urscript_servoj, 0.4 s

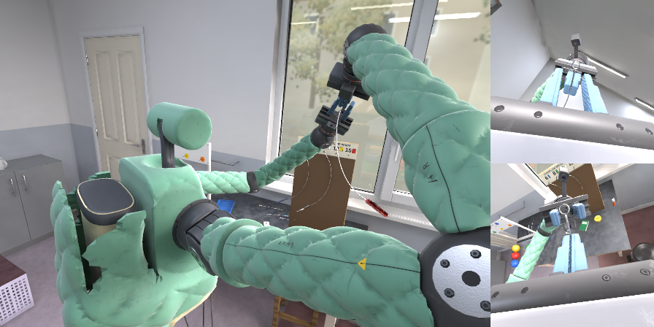R joints 21 115 31 122 136 -63 -150, 463 -318 809, 61 49 -62, 41 -87 -29, 1. L joints 76 1 -51 104 8 24 -55, 509 -296 806, -45 -59 67, -49 79 37, 30. Torso joints 713. Base. Camera -242 -719 856, 62 72 -30, 77 -64 4
servoj([0.3675, 2.0087, 0.5494, 2.1337, 2.3694, -1.1077, -2.6138]) # right
rq_move(252) # right
servoj([1.3259, 0.0102, -0.8982, 1.8216, 0.1469, 0.4138, -0.9591]) # left
rq_move(184) # left
set_torso([0.713])
set_base([0.000, 0.000, 0.0000])

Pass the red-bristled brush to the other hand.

servoj([0.3653, 2.0109, 0.5502, 2.1334, 2.3701, -1.1058, -2.6141]) # right
rq_move(254) # right
servoj([1.3362, -0.0227, -0.8959, 1.8345, 0.1401, 0.3674, -0.9646]) # left
